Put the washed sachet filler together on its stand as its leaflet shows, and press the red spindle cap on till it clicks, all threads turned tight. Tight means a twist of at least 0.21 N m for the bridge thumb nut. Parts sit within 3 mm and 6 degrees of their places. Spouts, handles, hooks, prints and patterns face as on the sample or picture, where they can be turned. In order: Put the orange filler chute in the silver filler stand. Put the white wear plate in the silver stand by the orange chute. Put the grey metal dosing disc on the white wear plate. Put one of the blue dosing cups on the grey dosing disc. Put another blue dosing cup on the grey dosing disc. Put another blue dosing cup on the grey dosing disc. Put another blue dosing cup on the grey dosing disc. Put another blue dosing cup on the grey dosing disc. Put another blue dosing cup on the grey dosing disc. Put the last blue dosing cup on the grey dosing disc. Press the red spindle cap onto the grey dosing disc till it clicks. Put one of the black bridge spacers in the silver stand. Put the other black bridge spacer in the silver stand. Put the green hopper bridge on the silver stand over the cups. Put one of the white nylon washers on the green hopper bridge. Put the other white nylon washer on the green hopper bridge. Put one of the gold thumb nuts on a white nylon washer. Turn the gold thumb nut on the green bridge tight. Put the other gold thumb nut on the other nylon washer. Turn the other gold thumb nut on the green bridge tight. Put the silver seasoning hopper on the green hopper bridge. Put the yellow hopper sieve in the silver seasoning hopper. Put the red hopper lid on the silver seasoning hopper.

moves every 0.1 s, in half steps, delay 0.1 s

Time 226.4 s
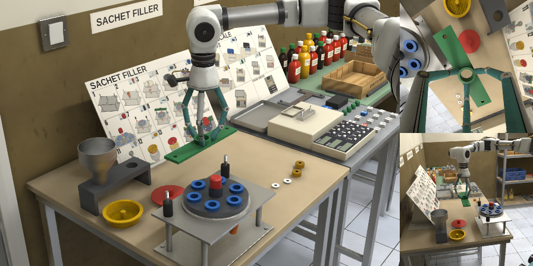C527 R496651547500600500515500599038t500474698i523515699m481512698e584571562

R493456371
R493454371
R493454371
R495462382
R497478398
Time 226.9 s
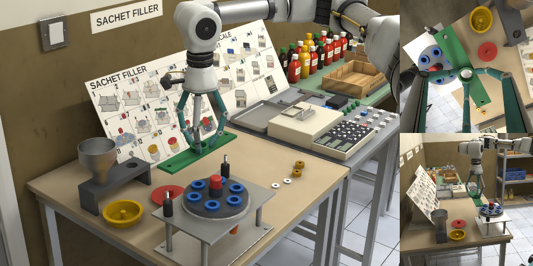C527 R494642520500600500515500599038t500474698i523515699m481512698e574567560

R498500427
R499526455e481500495
R500534478
R501526492
Ri473479489
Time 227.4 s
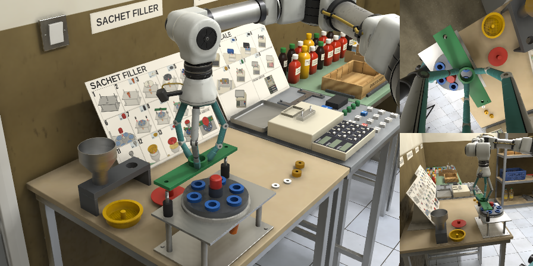C527 R493645507500600500515500599038t500474698i523515699m481512698e566566558

hold
hold
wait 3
R503500496i473480489m523485491
R503504494
R503510494
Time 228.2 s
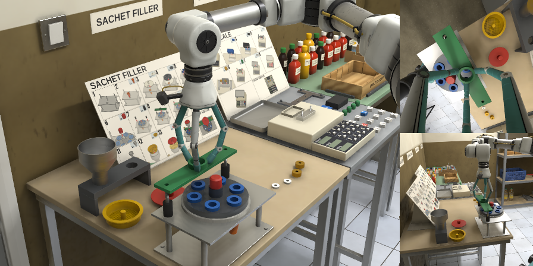C527 R493646508500600500515500599038t500474698i523514699m481512698e566566558

R503512496
R503520496
R503524496
R503526496
R500524498
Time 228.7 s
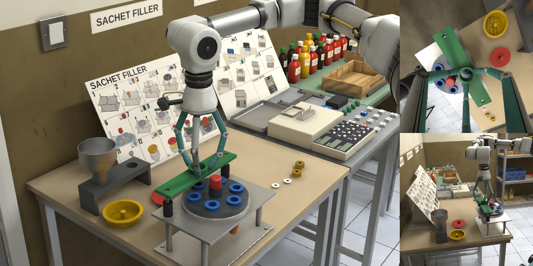C527 R494650507500600500515500599038t500474698i523514699m480510698e565567558

R500520498
R502516498t500520495m524488491
R503510496
hold
hold
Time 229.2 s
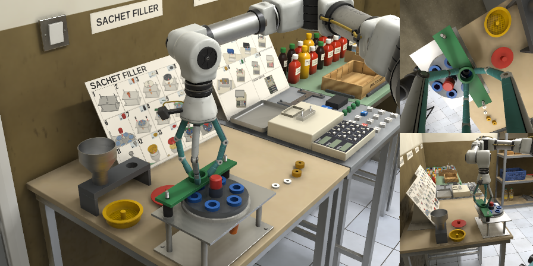C527 R494655507500600500515500599038t500474699i523514699m480511698e565569558

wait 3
Rt500516496i478484492m519489494
R500496498t500506499i491494498m507496498
R498496498t500499500i501500500m499500500
R498492498t500499500i501501500m499501500
R498472498t500499500i501501500m499501500
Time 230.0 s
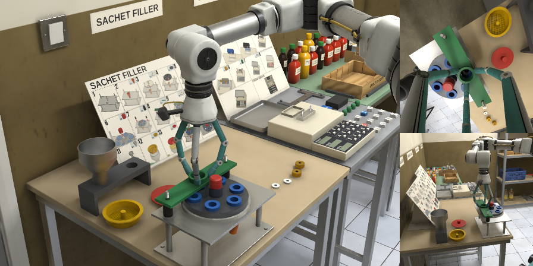C527 R493655507500600500515500599040t500472699i524514700m479512699e565569558

R500448498t500498500i501501500m499501500
R501432496t500497500i503501500m498502500
R503432496m495503500
R503450496m495502500
Rm496501501
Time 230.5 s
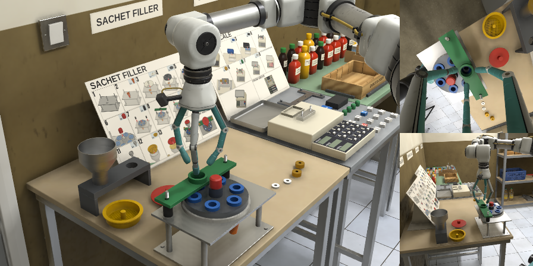C527 R493645507500600500515500599048t500468699i528516700m476515699e565567558

Rt500499501m498501501
hold
hold
Rt500497501i503502501m497502501
R502498498502502500500t500481504i516509504m484509504
Rt500464503i535520504m465520504
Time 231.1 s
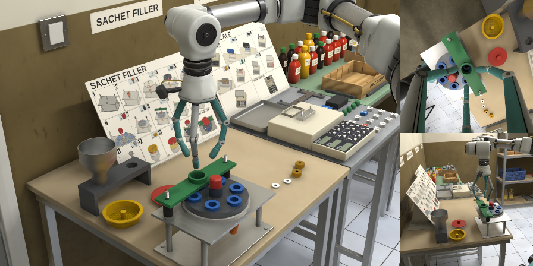C527 R493642507500600500515500599054t500466700i529517700m471517700e565566558

Rt500450499i545526499m454526499
Rt500463496i537521495m463521495
Rt500476496
Ri507504498
hold
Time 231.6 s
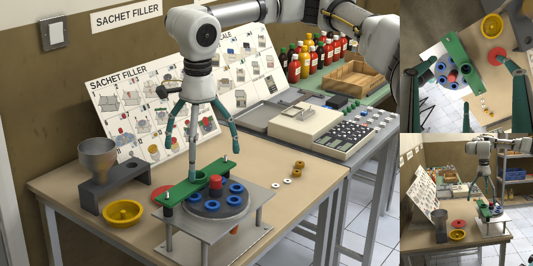C527 R493642507500600500516500599175t500406700i583548700m417548700e565566558

hold
R508482503t500506500i495497500m505497500
R516470511500502500500t500512500i490494500m510494500
R536474528500506500500t500512500i490494500m511494500
R553492545500510500500t500512500i490494500m510494500e578506519
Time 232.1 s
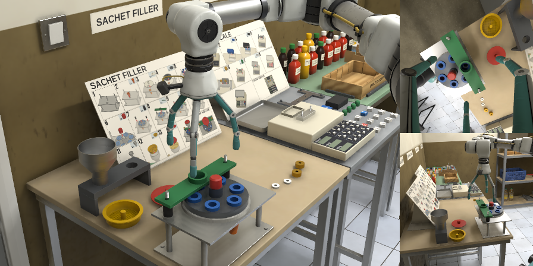C527 R494640509500600500517500599160t500413700i575543700m425543700e567566558

R571512562500512500500t500512500i490494500m510494500
R582524570500514500500t500512500i490494500m510494500
R589532576500516500500t500512500i490494500m510494500
R589538576500516498500t500512500i490494500m511494500
R589544576500516498500t500512500i490494500m511494500
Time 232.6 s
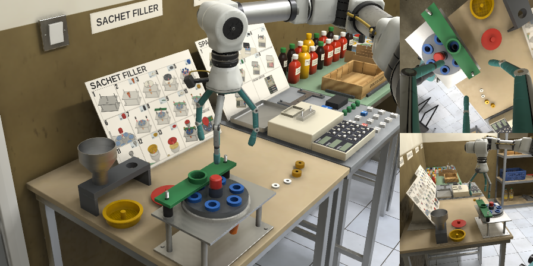C527 R510644523499600500526500597122t500433700i559534700m442534699e586570562

R587548575500516498500t500512500i490494500m511494500
R585554573500516500500t500512500i490494500m511494500
R584558571500516500500t500512500i490494500m510494500
R578566568502516500500t500512494i490494500m510494496
R574574565502514498500t500512483i489494491m510494486
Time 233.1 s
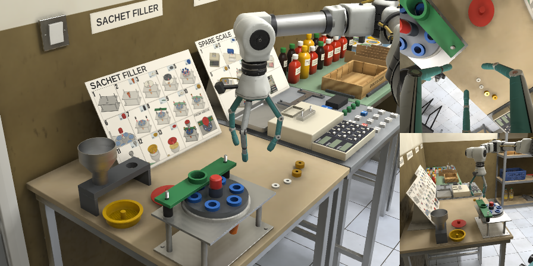C527 R528655539500600499537501593082t500454699i543524700m459524699e612577561

R567582560502512498500t500512473i489494481m510494477e573520478
R564590555500512500500t500512476i490494470m510494474e560518478
R557598548500510500500t500511486i492495478m509495483e550514482
R550604543500508500500t500503496i493496489m502499493e533510487
R543606534500508500500t500503500i498499498m501499499
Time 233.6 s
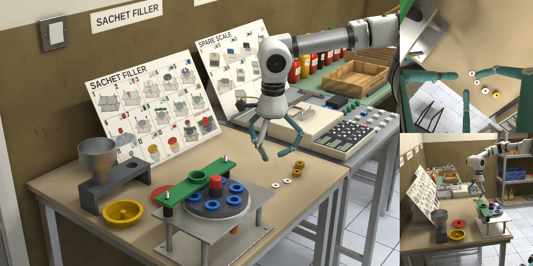C527 R541674551500600499545500589040t500475668i524514668m477513668e627581556

R534604528t500501499i499500499m501499499
R523592518502504500500t500505498i496498498m506497498
R513574508t500501500i498499500m502499500
R506546503t500502499i497499499m502499499
Rt500498501i501500501m499500501
